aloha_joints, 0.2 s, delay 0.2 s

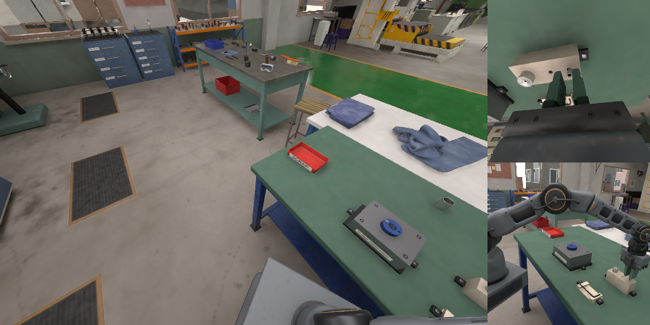R joints 59 54 60 0 66 -31, 371 -508 87, 0 0 -100, -46 -89 0, 15. Torso joints 507. Base. Camera 10 204 684, 60 32 -73, 47 -88 0
[1.022, 0.936, 1.050, 0.003, 1.157, -0.546, 0.16, 0.507, 0.000, 0.000, 0.000]

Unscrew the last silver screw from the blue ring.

[0.952, 0.769, 1.252, 0.004, 1.121, -0.337, 0.16, 0.507, 0.000, 0.000, 0.000]
